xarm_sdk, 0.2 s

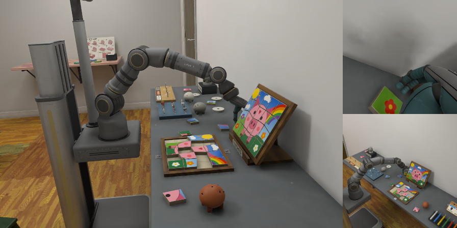R 605 -211 27, 1 1 -100, 84 -54 0, 50, tips 13 8 104, 20 71 105, 5 72 105. Base. Camera 259 -1147 420, 6 94 -33, 100 -8 -5
arm.set_servo_cartesian([604.5, -210.5, 27.2, -179.8, -0.8, 57.4])
arm.set_gripper_position(531)
arm.move_thumb(12.9, 8.3, 104.3)
arm.move_index(19.6, 70.9, 105.3)
arm.move_middle(5.0, 71.6, 105.2)
base.move(0.0, 0.0, 0.0)

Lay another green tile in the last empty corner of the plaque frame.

arm.set_servo_cartesian([604.5, -210.4, 15.9, -179.8, -0.8, 57.4])
arm.set_gripper_position(537)
arm.move_thumb(12.9, 7.3, 104.3)
arm.move_index(19.5, 70.6, 105.3)
arm.move_middle(4.9, 71.4, 105.2)
base.move(-0.1, 0.1, 0.0)
